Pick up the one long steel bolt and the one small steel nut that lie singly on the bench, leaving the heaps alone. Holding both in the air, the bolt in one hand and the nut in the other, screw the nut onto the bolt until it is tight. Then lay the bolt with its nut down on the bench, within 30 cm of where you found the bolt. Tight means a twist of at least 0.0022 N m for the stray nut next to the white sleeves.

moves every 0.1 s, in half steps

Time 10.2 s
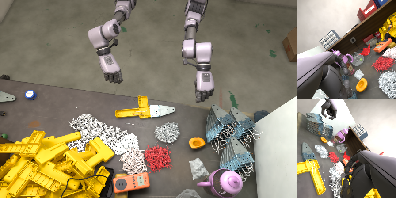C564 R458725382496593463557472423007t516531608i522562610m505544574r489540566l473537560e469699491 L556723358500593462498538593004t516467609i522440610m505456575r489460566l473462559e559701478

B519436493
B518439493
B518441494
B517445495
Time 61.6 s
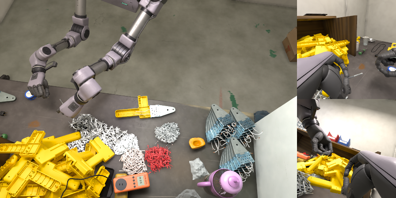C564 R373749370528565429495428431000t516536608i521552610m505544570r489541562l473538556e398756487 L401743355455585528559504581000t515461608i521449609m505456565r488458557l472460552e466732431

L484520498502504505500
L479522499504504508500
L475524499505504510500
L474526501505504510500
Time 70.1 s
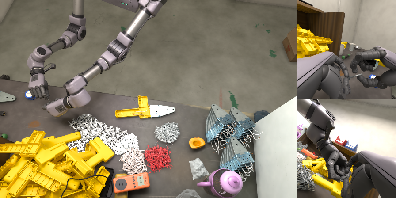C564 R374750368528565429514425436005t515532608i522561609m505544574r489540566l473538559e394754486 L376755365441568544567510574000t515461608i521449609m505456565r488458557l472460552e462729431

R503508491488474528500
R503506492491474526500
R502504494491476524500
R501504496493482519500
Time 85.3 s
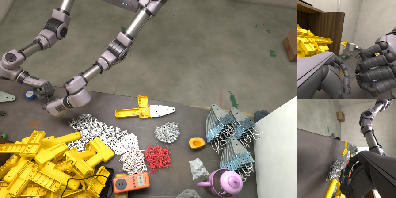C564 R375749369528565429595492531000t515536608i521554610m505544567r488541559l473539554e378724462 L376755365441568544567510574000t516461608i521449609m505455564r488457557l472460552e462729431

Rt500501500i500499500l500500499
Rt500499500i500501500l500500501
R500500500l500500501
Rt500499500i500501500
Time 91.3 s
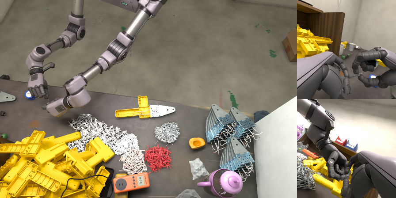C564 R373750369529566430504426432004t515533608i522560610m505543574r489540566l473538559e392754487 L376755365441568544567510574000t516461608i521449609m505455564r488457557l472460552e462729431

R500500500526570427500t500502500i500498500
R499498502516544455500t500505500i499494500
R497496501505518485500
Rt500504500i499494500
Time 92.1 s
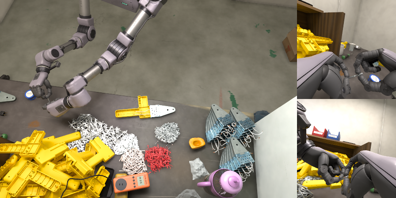C564 R374750369528565429471435429000t515536608i521553610m505543572r489540564l473538558e408757487 L376755365441568544567510574000t515461608i521449609m505455564r488457557l472460552e462729431

R499500497478442562500m500500497r500500497
R496496499471428577500m500500497r500500497l500500498
R499494497468426578500m500500497l500501498
R503494499467424580500m500500497r500501498
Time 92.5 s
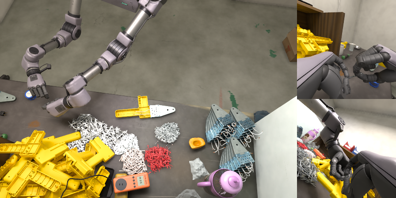C564 R373750369527566430537425444000t515537608i521553609m505543569r489540561l473538555e387751485 L376755365441568544567510574000t515461608i521449609m505455564r488457557l472460552e462729431

R504496499469426576500
R504496499468424578500
R502496501470426578500m500501499r500501499l500500499
R504498501470426578500
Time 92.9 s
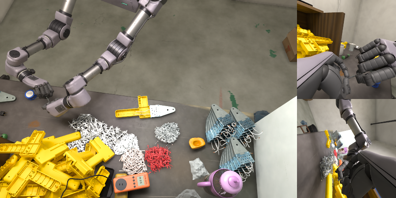C564 R374749369527564429593464503000t515537608i521553610m505544567r488541560l473539554e377735471 L376755365441568544567511574000t515461608i521449609m505455564r488457557l472460552e462729431

R506498502474430573500
R504498501483456547500
R502500501496484518500
R501502503
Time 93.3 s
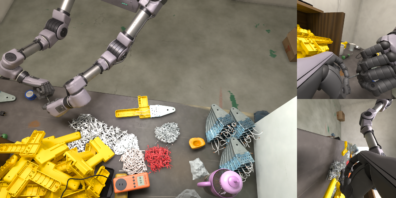C564 R375749369528565429595493531000t515537608i521553610m505544566r488542559l473539554e378724462 L376755365441568544567510574000t515461608i521449609m505455564r488457557l472460552e462729431

hold
Rt501502499i500498499
Rt500501500i500499500
Rt500499500i500501500
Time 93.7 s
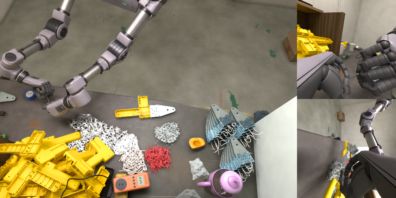C564 R375749369528565429595493531000t515537608i521554610m505544566r488542559l473539554e378724462 L376755365441568544567510574000t515461608i521449609m505455564r488457557l472460552e462729431

hold
Rt500499500i500501500
Rt500499500i500501500
Rt500496500i500503500
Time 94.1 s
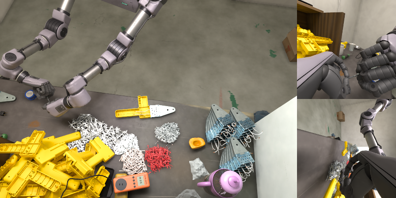C564 R375749369528565429595493531000t515536608i522555610m505544566r488542559l473539554e378724462 L376755365441568544567510574000t515461608i521449609m505455564r488457557l472460552e462729431

Rt500495500i500504500
Rt500497500i500504500m500500501r500500501l500500501
Ri500503500m500499504r500499504l500499503
R500500500502506494500t500501500m500499505r500499505l500499504
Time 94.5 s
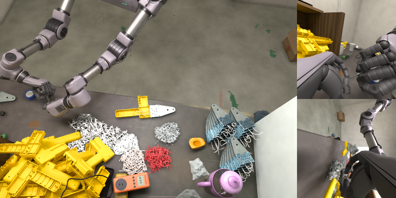C564 R375749369528565429595492530005t515532608i522560610m505544569r489541562l473538555e378724462 L376755365441568544567510574000t515461608i521449609m505455564r488457557l472460552e462729431

R498500499512530466500m500500505r500499505l500499504
R496502499524558439500m500500504r500499503l500500503
R496502501529570423500l500500502
R497502501531574420500m500500502
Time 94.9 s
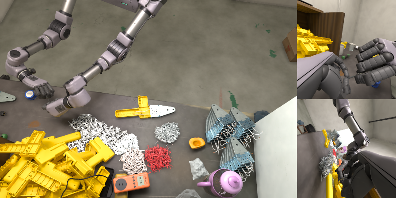C564 R374749369527566430585449485004t515533608i522560610m505543573r489540566l473538559e377736471 L376755365441568544567510574000t515461608i521449609m505455564r488457557l472460552e462729431

R497502501528572421500
R498502499528572421500
R497502501529574419500
R499502502528574421500
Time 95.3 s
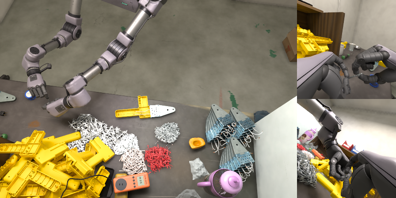C564 R373750369529566430524425439004t515533608i522560610m505544574r489540566l473538559e387752485 L376755365441568544567510574000t515461608i521449609m505455564r488457557l472460552e462729431

R499504502529574423500
R499502502528570427500t501502500i500498499
R499498502516546455500t500505500i499495499
R500496500503518484500
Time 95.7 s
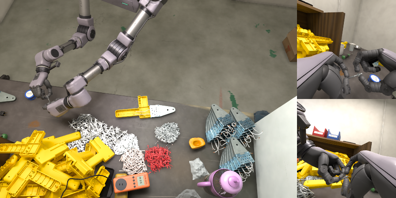C564 R374750370529565429466438429000t515535608i522557609m505544574r489540566l473538559e407757487 L376755365441568544567510574000t515461608i521449609m505455564r488457557l472460552e462729431

Rt500504500i500495500
R498500499t500498500i499496500
Ri500498500
Rt501501499i500499499m500500499
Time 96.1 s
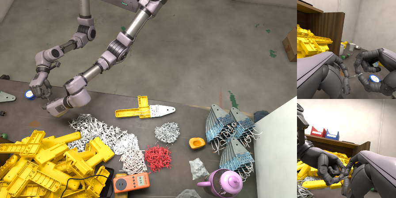C564 R373750369528565429466438430000t515534608i521553609m505544574r489540566l473538559e408757487 L376755365441568544567510574000t515461608i521449609m505455564r488457557l472460552e462729431

Rt501504498m500500497r500500497l500500498
R500500500498496506500t501506498i500499499
R501500498488470534500t501504499i500498499m500500497r500500497l500500497
R501500498478442562500t500503500m500500497r500500497
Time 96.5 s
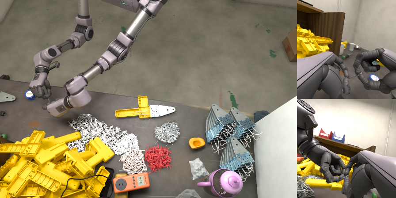C564 R374750369528565429487430430000t515537607i521554609m505544571r489540563l473538557e404757487 L376755365441568544567510574000t515461608i521449609m505455564r488457557l472460552e462729431

R496498499471430577500t500502500m500500497l500500498
R499494497467426580500m500500497r500501498l500500498
R503494499469426576500i500497499m500500497r500501498l500501498
R504496499471426577500
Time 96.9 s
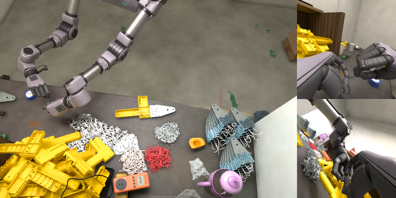C564 R374749369527565429561432461000t515537608i521553609m505544567r488541560l473538554e383748482 L376755365441568544567510574000t515461608i521449609m505455564r488457557l472460552e462729431

R503496499470426578500
R504498501469424580500 Lt503497499
R504498501471426577500
R506498502474430573500
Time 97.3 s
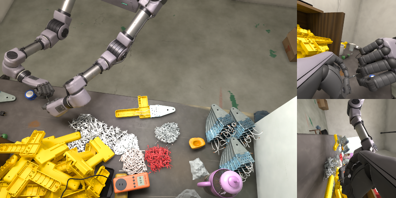C564 R374749369528564429596478517000t515537608i521553609m505544566r488541559l473539554e377731467 L376755365441568544567510574000t516461608i521449609m505455564r488457557l472460552e462729431

R504498501484456545500
R502500501496482518500
R501502503
Rt501503499r500501500
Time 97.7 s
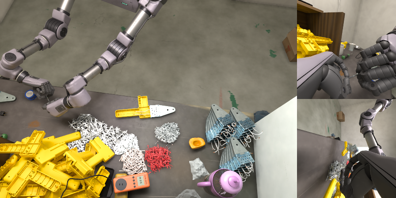C564 R375749369528565429595493531000t515537608i521553609m505544566r488541559l473539554e378724462 L376755365441568544567510574000t516461608i521449609m505455564r488457557l472460552e462729431

Ri500498499
Rt500501500i500499500r500500499
Rt500499500i500501500r500499500
hold
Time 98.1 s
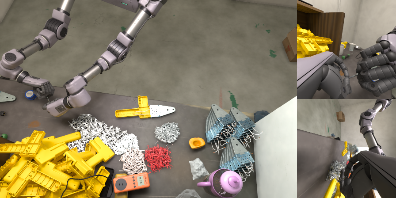C564 R375749369528565430595492531000t515537608i521554609m505544566r488541559l473539554e378724462 L376755365441568544567510574000t516461608i521448609m505455564r488457557l472460552e462729431

Rt500499500i500501500 Lt500497499
Rt500498500i500502500
Rt500496500i500503500
Rt500496500i500504500
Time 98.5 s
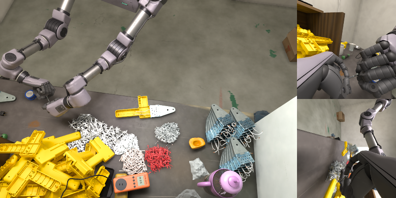C564 R375749369528565430595492531001t515534608i522556609m505544566r488541559l473539554e378724462 L376755365441568544567510574000t516461608i521449609m505455564r488457557l472460552e462729431

Ri500504500m500500502r500500502l500500502
Rt501500500m500500505r500499504l500499503
Ri500502500m500500506r500499505l500499504
R501500498m500500505r500500505l500499503
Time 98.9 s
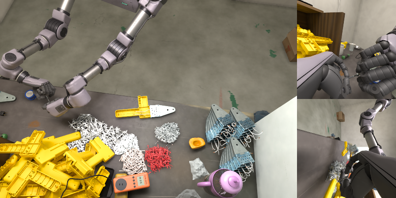C564 R375749369528565430595492531004t515533608i522560609m505544571r489540563l473538557e378724462 L376755365441568544567510574000t516461608i521449609m505455564r488457557l472460552e462729431

R501502498502506494500m500500503r500500503l500500502
R499502497511530468500m500500502
R496502499524558439500r500500501l500500501
R496502501529570425500
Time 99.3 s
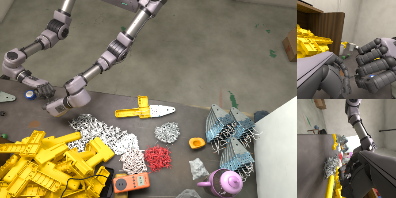C564 R374749369527566430592462500004t515533608i522560609m505544574r489540566l473538559e377730467 L376755365441568544567510574000t516461608i521449609m505455564r488457557l472460552e462729431

R496502501531574420500
R497500501528572421500
R497502501529574419500
R499502502529574419500
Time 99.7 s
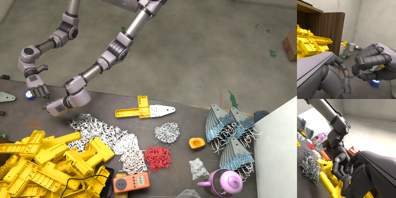C564 R374750369528566430551428452004t515533608i522560609m505544574r489540566l473538559e383748482 L376755365441568544567510574000t516461608i521449609m505455564r488457557l472460552e462729431

R499502502528574421500
R500502500528574421500
R499500502526570428500t500501500i500499500
R499498502515544457500t500505500i500495500
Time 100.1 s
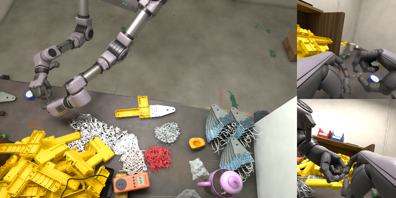C564 R374750369529565430476434429003t515533608i522560609m505544574r489540566l473538559e404757487 L376755365441568544567510574000t516461608i521449609m505455564r488457557l472460552e462729431

hold
Ri500495500
Rt500503500i499495500
Rt500499500i500499500
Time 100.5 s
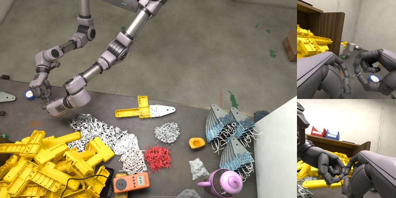C564 R373750369528565429466438430000t515537609i521554610m505544574r489540566l473538559e408757487 L376755365441568544567510574000t516461608i521449609m505455564r488457557l472460552e462729431

Rt501502498i500498498m500500498r500500498l500500499
Rm500500497r500500497l500500497
R498500499498496506500t501504498i500497498m500500497
R499500497489470532500m500500497r500500497
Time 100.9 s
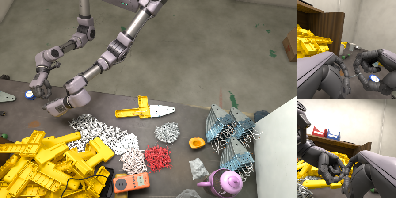C564 R374750369528565429473435429000t515538607i522554609m505544571r489540563l473538557e407757487 L376755365441568544567510574000t516461608i521449609m505455564r488457557l472460552e462729431

R501500496478444562500m500500497r500500497l500500498
R499496497471432575500m500500497
R501494498469428576500m500500497r500501498l500501498
R503494499468424578500
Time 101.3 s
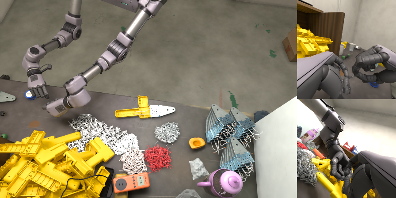C564 R374750369527566429546427449000t515538607i521554609m505544567r489541560l473538555e387751485 L376755365441568544567510574000t515461608i521449609m505455564r488457557l472460552e462729431

R503496499468424578500
R502496501470426578500
R504496501470426578500
R504498501470426578500
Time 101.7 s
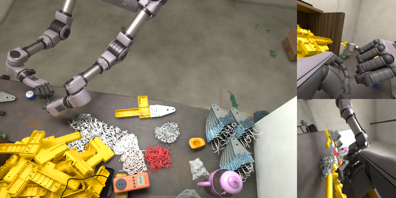C564 R374749369527565429593464503000t515538608i521554609m505544567r488541560l473538554e377735471 L376755365441568544567510574000t516461608i521449609m505455564r488457557l472460552e462729431

R504498501471430575500
R504498501484456545500
R501498503497484516500
R501500503
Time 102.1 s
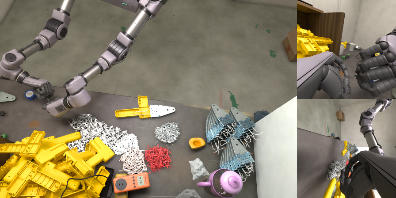C564 R375749369528564429595492531000t515538608i521554609m505544567r488541560l473538554e378724462 L376755365441568544567510574000t516461608i521449609m505455564r488457557l472460552e462729431

hold
Rt500502500i500498499r500500499l500500499
Rt500501500i500499500l500500499
Rt500499500i500501500r500500501l500500501
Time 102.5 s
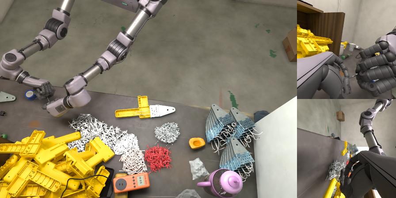C564 R375749369528565429595492531000t515538608i522554610m505544567r488541559l473538554e378724462 L376755365441568544567510574000t516461608i521449609m505455564r488457557l472460552e462729431

Rr500500501l500500501
Rt500498500i500501500
Ri500502500
Rt500496500i500504500m500500501
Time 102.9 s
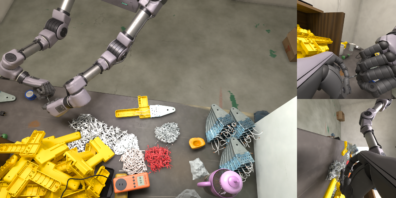C564 R375749369528565429595492531000t515536608i522556610m505544567r488541560l473538555e378724462 L376755365441568544567510574000t516461608i521449609m505455564r488457557l472460552e462729431

Rt500497500i500504500m500500504r500499503l500499502
Ri500503500m500500505r500499504l500499504
Rm500500505r500499505
Ri500501500m500500504l500500503
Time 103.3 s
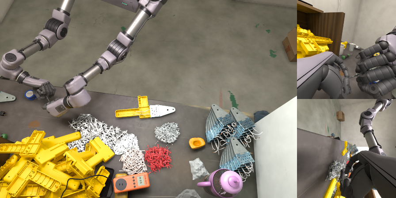C564 R375749369528565429595492531003t515533608i522560610m505544572r489540565l473537558e378724462 L376755365441568544567510574000t516461608i521449609m505455564r488457557l472460552e462729431

R501502498
R501502498502504494500r500500501
R499502497513530469500
R496502499526558439500
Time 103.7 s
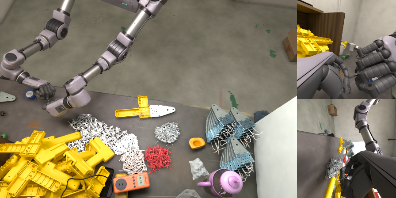C564 R375749368527565429596475514004t515533608i522560610m505544574r489540566l473538559e377726464 L376755365441568544567510574000t516461608i521449609m505455564r488457557l472460552e462729431

R497502501529570423500
R497502501528572421500
R497502501529574419500
R497502501531574420500
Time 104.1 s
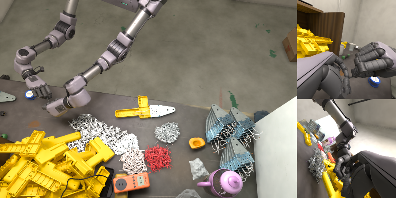C564 R374750368528566430559431458004t515533608i522560610m505544574r489540566l473538559e380744478 L376755365441568544567510574000t516461608i521449609m505455564r488457557l472460552e462729431

R497502501531574420500
R497502501528572423500
R499502502528574423500
R499500502526570428500t501501501i500498500
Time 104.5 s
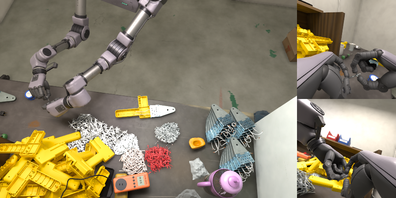C564 R374751369529565430485431429004t515533608i522560610m505544574r489540566l473538559e399756487 L376755365441568544567510574000t516461608i521449609m505455564r488457557l472460552e462729431

R499498502516546455500t500505501i499495500
hold
R498498499501504498500t500504500i500495500
Rt500503500i499495500
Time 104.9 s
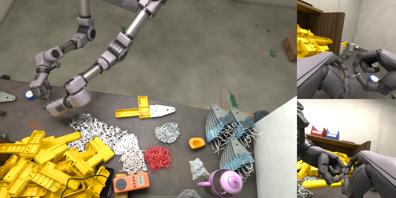C564 R373750369528565429466438429000t515537609i522555610m505544574r489540566l473538559e408756486 L376755365441568544567510574000t516461608i521449609m505455564r488457557l472460552e462729431

Rt501500499i500499499
Rt501503498i500498498m500500498r500500498l500500499
Rm500500497r500500497l500500497
R500500500498496506500t501504498i500497498m500500497
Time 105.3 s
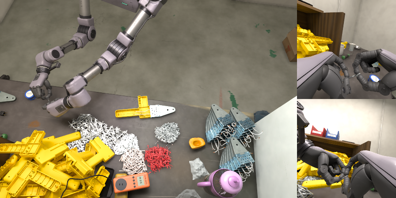C564 R374750369528565429466438430000t515538608i522554609m505544572r489540564l473538558e408756486 L376755365441568544567510574000t516461608i521449609m505455564r488457557l472460552e462729431

R501500498489470532500i500497499m500500497r500500497
R501500498478442562500m500500497r500500497l500500498 Lt500497499
R496498499471430577500m500500497l500500498
R499494497468426578500m500500497r500501498
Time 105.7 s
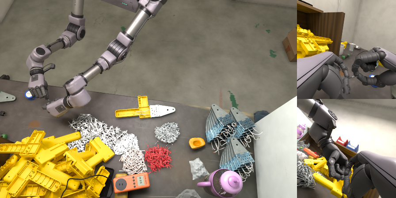C564 R374750369527566430527425440000t515538608i521554609m505544568r489540561l473538555e393754486 L376755365441568544567510574000t515461608i521449609m505455564r488457557l472460552e462729431

R503496499469426576500
R504496499469426576500t500502499r500501499l500501499
R504496499470426578500
R502496501470426578500
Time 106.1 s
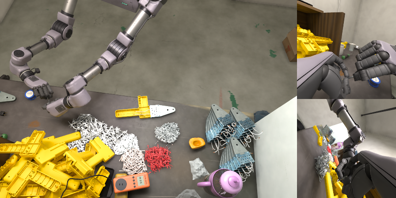C564 R374750368527565429587451488000t515538608i521553609m505544567r488541560l473539554e378740474 L376755365441568544567510574000t515461608i521449609m505455564r488457557l472460552e462729431

R502498501470426578500
R504500501474430573500
R503498503486456546500
R501498503496484518500
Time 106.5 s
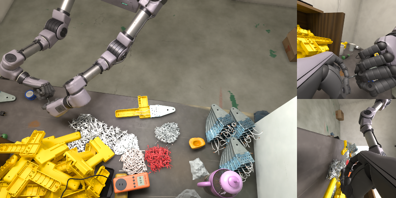C564 R375750368528565429595492530000t515538608i521553609m505544567r488541560l473539554e378724462 L376755365441568544567510574000t515461608i521449609m505455564r488457557l472460552e462729431

R501500503
hold
Rt501502499i500498499
Rt500501500i500499500
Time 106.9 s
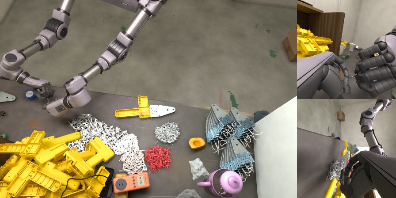C564 R375749369528565429595493531000t515538608i521553609m505544567r488541560l473539554e378724462 L376755365441568544567510574000t515461608i521449609m505455564r488457557l472460552e462729431

Rt500499500i500501500
hold
Rt500499500i500501500
Rt500498500i500502500
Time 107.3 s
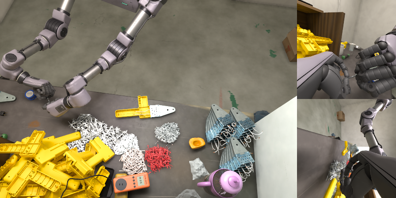C564 R375749369528565429595493531000t515537608i522555609m505544567r488541560l473539554e378724462 L376755365441568544567510574000t515461608i521449609m505455564r488457557l472460552e462729431

Rt500496500i500503500
Ri500505500m500500502r500500502l500500501
Rm500500504r500499504l500499503
Rt501499500m500500506r500499505l500499504
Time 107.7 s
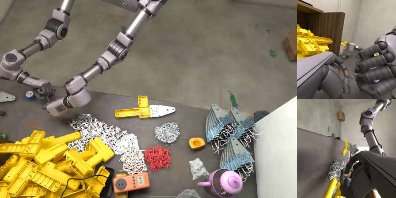C564 R375749369528565429595493531003t515533608i522559609m505544569r489540562l473538556e378724462 L376755365441568544567510574000t515461608i521449609m505455564r488457557l472460552e462729431

R500500500502504494500m500500505r500499504l500499504
R499502497512530466500
R497502497524558439500m500500502
R497502501529570423500r500500501l500500501
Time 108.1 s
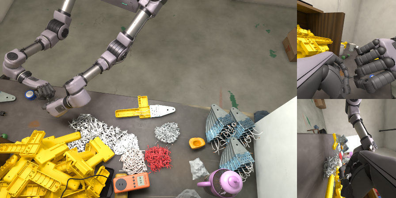C564 R374750368527566430592462500004t515533608i522560610m505543574r489540565l473537559e377730467 L376755365441568544567510574000t515461608i521449609m505455564r488457557l472460552e462729431

R497502501531572420500
R498502499529572419500
R498502499528574421500
R499502502530574422500
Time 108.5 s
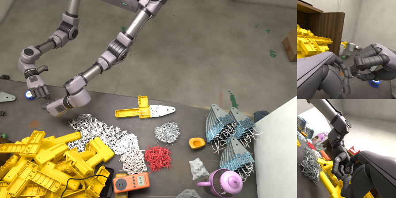C564 R374750368528566430542426447004t515533608i522560610m505543574r489540566l473537559e384748482 L376755365441568544567510574000t515461608i521449609m505455564r488457557l472460552e462729431

R499502502528574421500
R499502502527572425500
R499500502526568428500t500501500i500499500
R499498502517546453500t500505500i500495500
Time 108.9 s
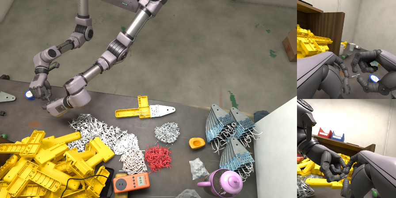C564 R374751369529565430471436429003t515533608i522559610m505543574r489540566l473537559e404756487 L376755365441568544567510574000t515461608i521449609m505455564r488457557l472460552e462729431

R500498500506520483500
Rt500504500i500495500
Rt500503500i500495500
Rt500498500i499495500
